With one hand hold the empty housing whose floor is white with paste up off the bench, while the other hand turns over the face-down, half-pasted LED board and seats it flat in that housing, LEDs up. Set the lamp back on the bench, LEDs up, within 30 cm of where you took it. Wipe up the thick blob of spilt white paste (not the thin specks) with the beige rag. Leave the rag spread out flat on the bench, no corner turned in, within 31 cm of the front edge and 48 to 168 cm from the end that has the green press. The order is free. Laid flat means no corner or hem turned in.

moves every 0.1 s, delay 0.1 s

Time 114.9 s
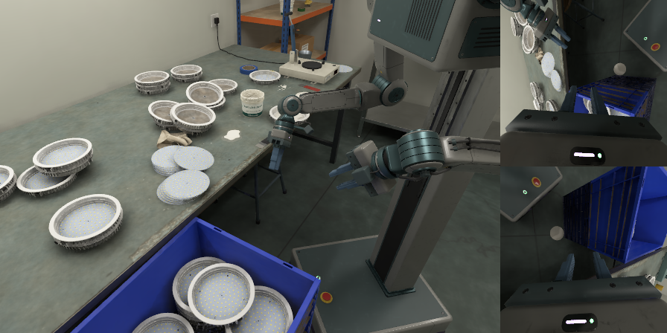C536 R518656460476582448467443425035e619604507 L551619398449571549551571451027e667592388

R500502500 L500502500
R500506500e499507501 L500506500e500507500
R500511500e499512501 L500511500e500512500
R500516500e499518501 L501516500e500518500
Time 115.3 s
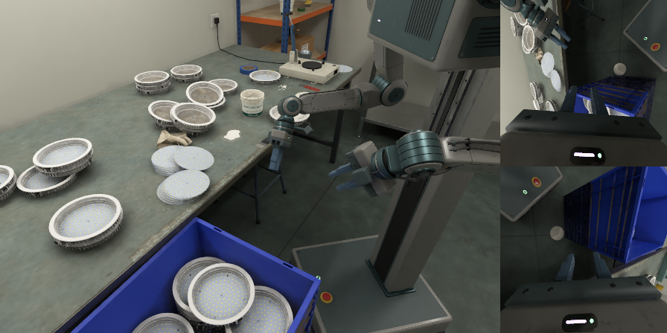C536 R518657460476582448467443425035e619604507 L551619398449571549551571451027e667593388

R500519500e499522501 L500519500e500522500
R500523500e499525501 L501523500e500525500
R501527500e499527501 L500528500e500527500
R501532500e499528500 L500532500e501527500
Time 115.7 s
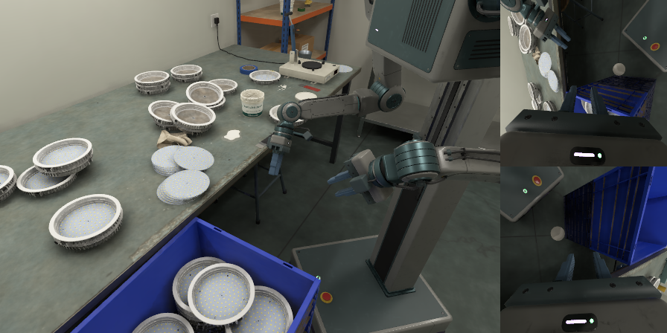C536 R518663460476582448467443425035e619610507 L551625398449571549551571451027e667599388

R501533500e499528500 L500533500e501527500
R500531500e499528500 L501530500e501527500
R500529500e499528500 L501529500e501528500
R500527500e499529500 L501528500e500528500
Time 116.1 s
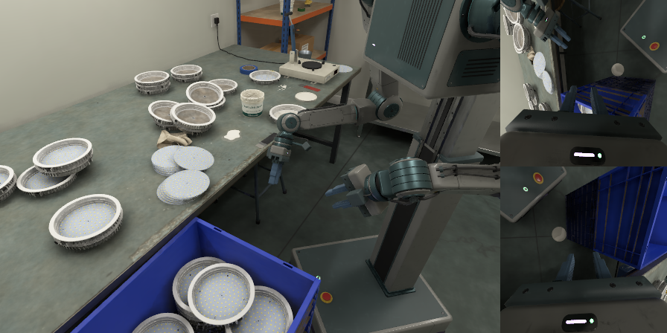C536 R518674460476582448467443425035e619619507 L551636398449571549551571451027e667608388

R500528500e499529501 L500528500e500529500
R500528500e499529500 L500528500e500529500
R500527500e500529501 L500527500e499529500
R500527500e500529501 L500527500e500529500
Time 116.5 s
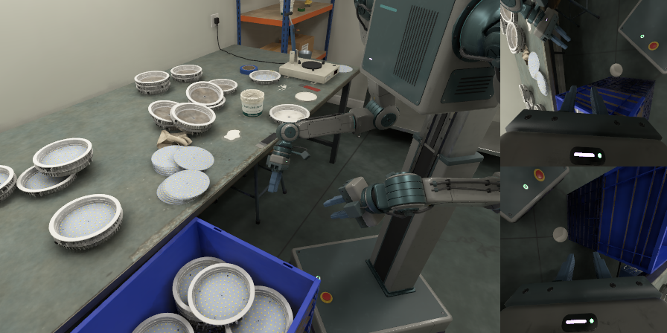C536 R518684460476582448467443425035e619631507 L551646398449571549551571451027e667619388

R501528500e500529500 L500528500e500529500
R501527500e500529500 L500528500e500529500
R501528500e500529500 L500529500e500529500
R500527499e499529500 L500528500e500529500
